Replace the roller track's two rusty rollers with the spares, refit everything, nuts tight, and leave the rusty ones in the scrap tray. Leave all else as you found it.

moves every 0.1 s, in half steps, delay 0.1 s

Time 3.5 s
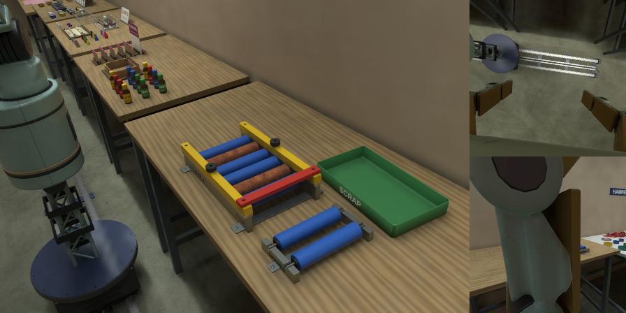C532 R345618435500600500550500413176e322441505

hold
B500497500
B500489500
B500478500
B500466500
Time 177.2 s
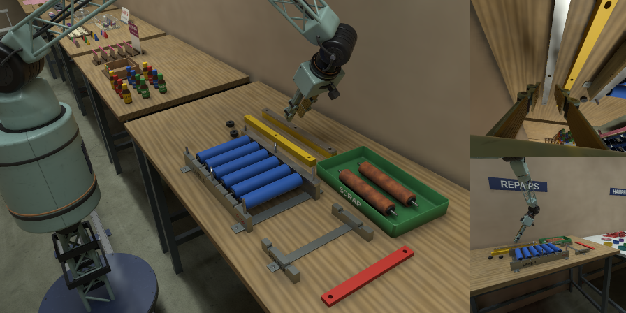C532 R537653559471582550413500450041e475504521

R500532500
R500526500
R500518500
hold
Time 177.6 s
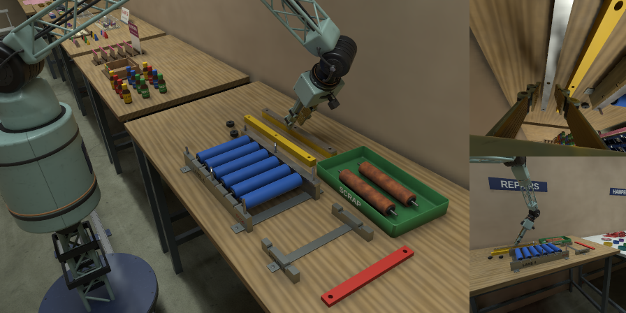C532 R537660559471582550413500450041e478509521

R500502500
hold
hold
R500500500500500500460
hold
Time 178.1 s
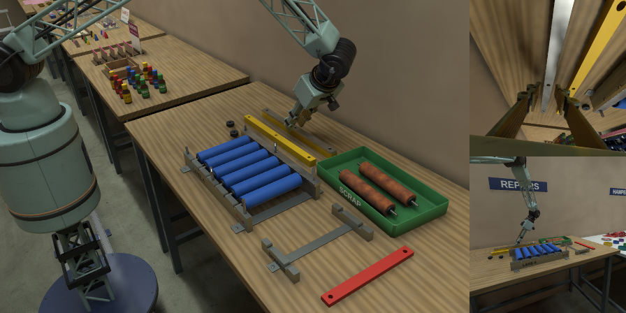C532 R537661559471582550413500450041e478509521

hold
hold
hold
hold
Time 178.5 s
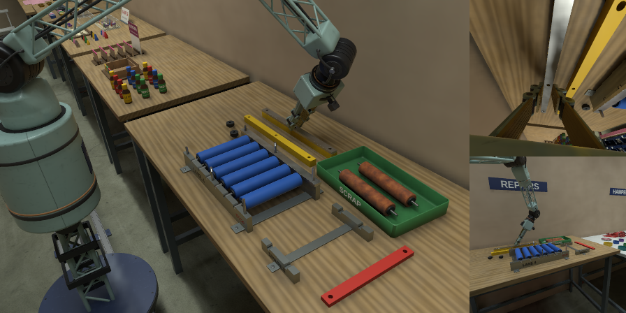C532 R537661559471582550413500450023e478509521

hold
hold
R500492500
R498480498
R490458488
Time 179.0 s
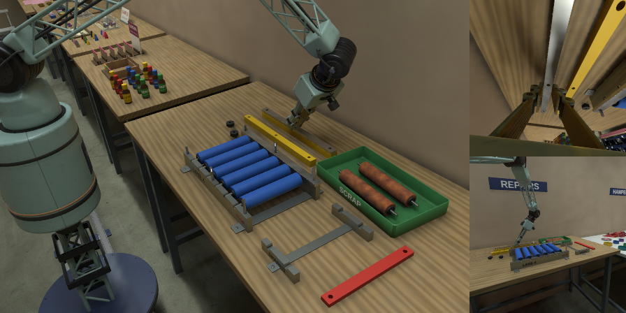C532 R537660559471582550413500450023e478509521

R478442474
R459438454
R446446438
R436456426
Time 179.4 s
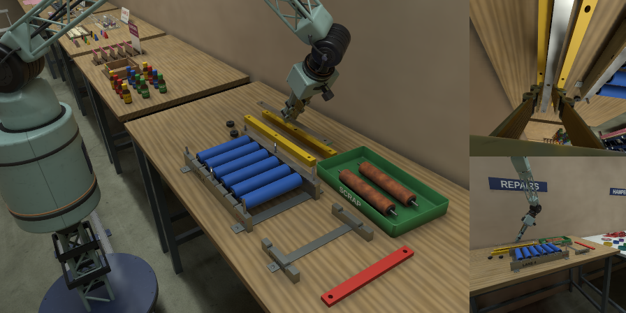C532 R529648550473582550413501451023e469494515

R432464423
R432472423
R432478423
R431482421
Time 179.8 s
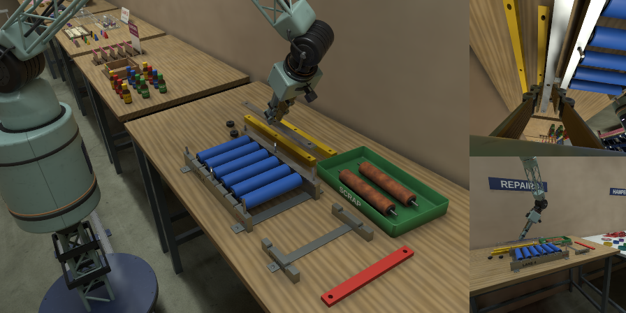C532 R516642535473582551413502451023e463485507

R431484421
R431486421
R431490421
R431492421
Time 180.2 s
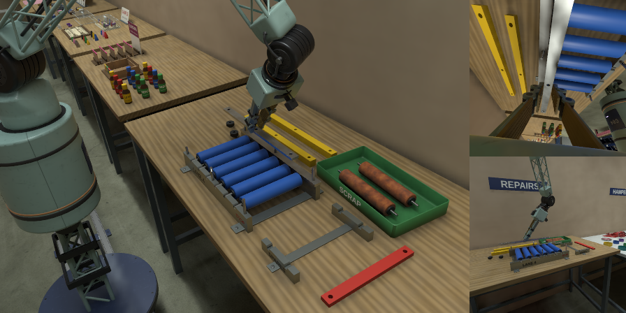C532 R501639519473582551413502451023e454477496

R429494420
R429496420
R429498419
R431502419
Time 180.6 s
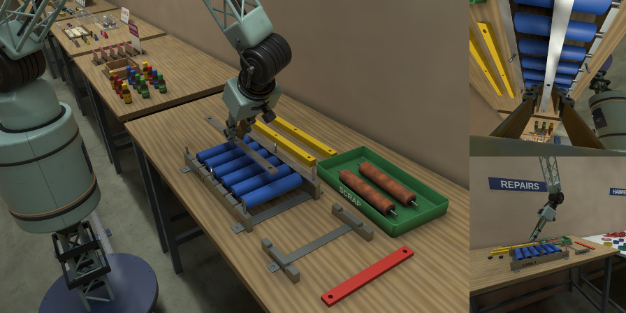C532 R485637502473582551413502451023e446472485

R432506423
R441510433
R454512447
R471512469
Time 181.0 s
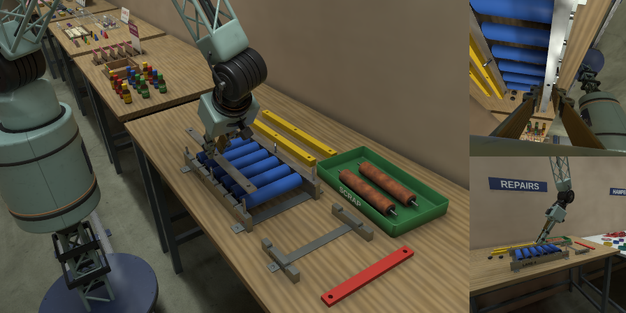C532 R471639485473581551413502451023e439470471

R485512483
R495508493
hold
hold
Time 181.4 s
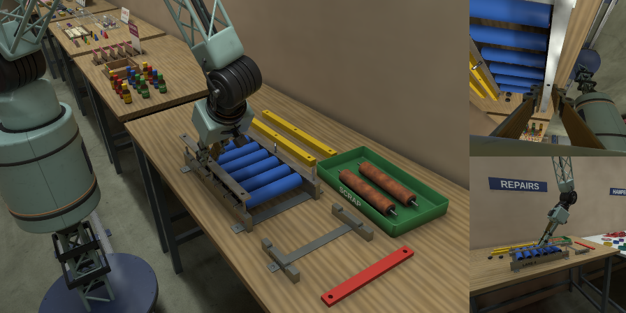C532 R469641483471582550413500450023e439471470

R500502500
R500506500
R500514500
R500520500
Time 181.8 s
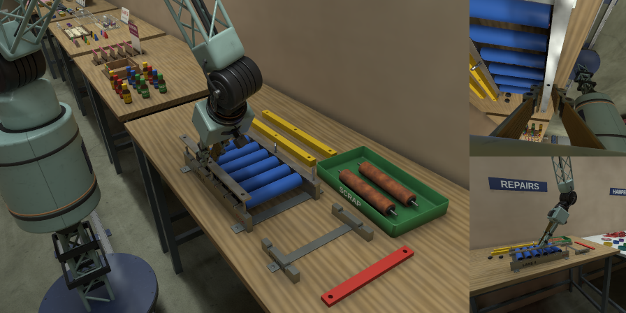C532 R469642483471582550413500450023e439471470

R500526500
R500530500
R500536500
R500540500
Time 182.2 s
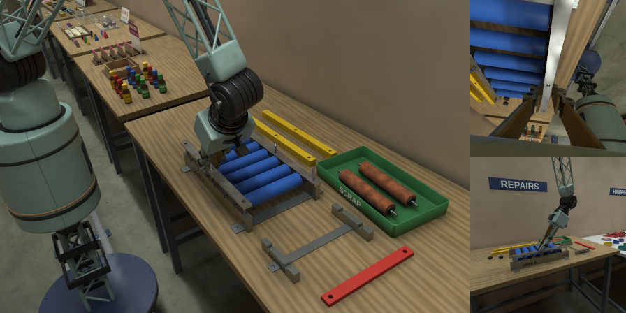C532 R468648483471581550413500450023e442475468

R500536500
R500524500
R500512500
hold
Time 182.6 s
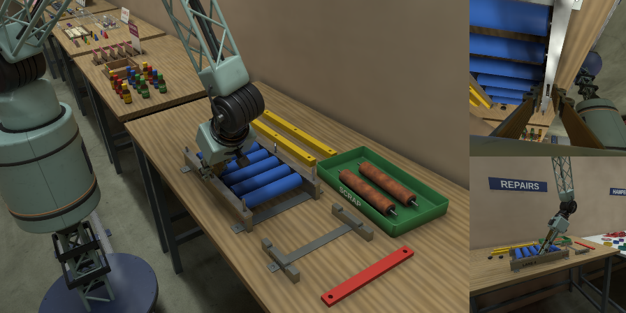C532 R468655483471581550413500450023e446481466

hold
R500502500498500500514
hold
hold
hold
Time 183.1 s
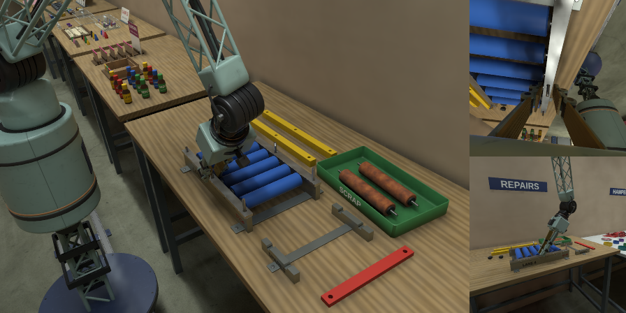C532 R468655483471582550413500450037e446481466

hold
hold
R500476500
R500452500
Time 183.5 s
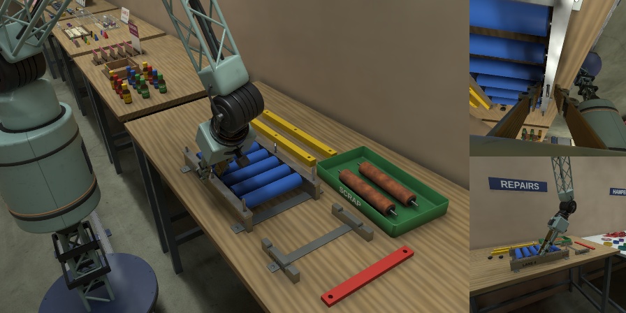C532 R468655483471582550413500450038e446481466

R500438500
R504438503500500500507
R516454523494500497500
R532472546487500492500
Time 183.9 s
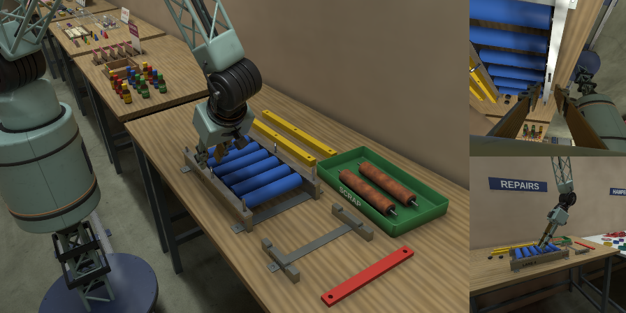C532 R469642484472583549413500450044e440472470

R551488570483500491500
R558498583483500491500
R566504589484500489500
R564508588484500489500
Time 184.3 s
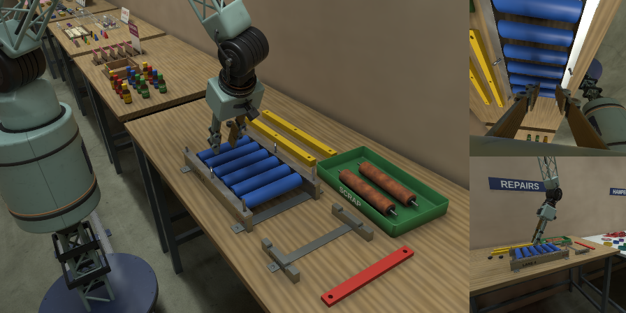C532 R481640500477590538413499450045e440464486

R564510588484500487500
R566514589484502487500
R564516588484502487500
R564518588484500487500
